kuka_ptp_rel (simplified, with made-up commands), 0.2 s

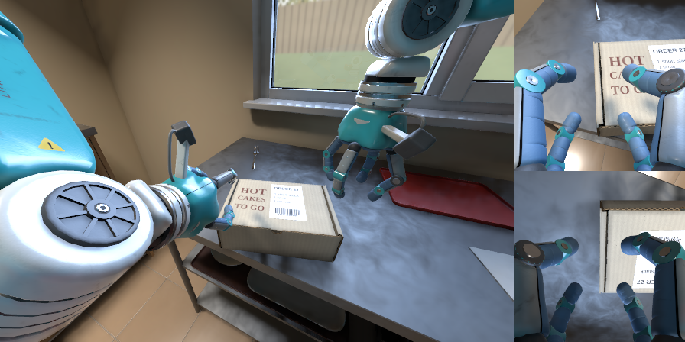R joints 88 50 -94 111 90 -69 40, 407 -162 171, 0 0 -100, 79 61 0, 56, tips 0 -34 123, 35 0 123, 0 35 123, -35 0 123. L joints 86 25 -118 127 6 -95 -92, 409 76 148, 86 -16 -49, 21 -76 61, 60, tips 0 37 123, 36 0 123, 0 -36 123, -36 0 123. Torso joints 503. Base. Head 0 31. Camera 166 0 341, 86 0 -52, 0 -100 0

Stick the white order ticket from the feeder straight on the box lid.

R: PTP_REL {A1 -0.06, A2 5.50, A3 0.23, A4 3.82, A5 0.31, A6 -0.37, A7 -1.78}
R: GRIP(63.4)
R: SET_thumb({thumb_x 0.0, thumb_y -2.7, thumb_z 0.0})
R: SET_index({index_x 1.2, index_y 0.0, index_z 0.1})
R: SET_middle({middle_x 0.0, middle_y 1.2, middle_z 0.1})
R: SET_ring({ring_x -1.2, ring_y 0.0, ring_z 0.1})
L: PTP_REL {A1 0.19, A2 0.12, A3 0.15, A4 0.24, A5 0.20, A6 -0.04, A7 -0.07}
L: GRIP(65.3)
L: SET_thumb({thumb_x 0.0, thumb_y 1.4, thumb_z 0.0})
L: SET_index({index_x 1.8, index_y 0.0, index_z 0.0})
L: SET_middle({middle_x 0.0, middle_y -1.8, middle_z 0.0})
L: SET_ring({ring_x -1.9, ring_y 0.0, ring_z 0.0})
